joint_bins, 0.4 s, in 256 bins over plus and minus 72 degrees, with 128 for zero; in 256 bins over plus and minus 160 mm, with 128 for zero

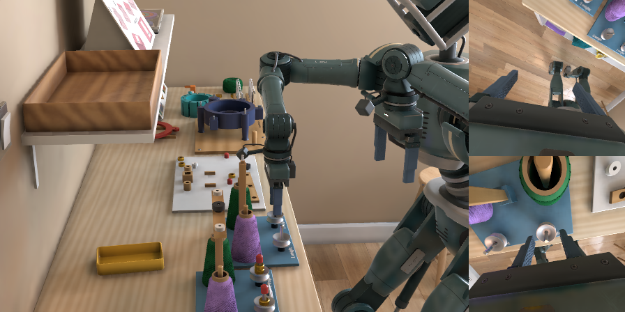R joints 93 25 -103 102 -90 78 -92, 428 -64 71, 1 0 -100, -20 -98 0, 50. L joints 127 71 -92 125 -61 109 -121, 307 286 301, 0 0 -100, 0 -100 0, 110. Torso joints 336. Base. Camera 962 1451 830, -25 -90 -36, -96 27 0

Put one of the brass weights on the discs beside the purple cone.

134 149 131 137 132 134 125 79 128 128 128 128 128 128 128 255 128 128 128 128
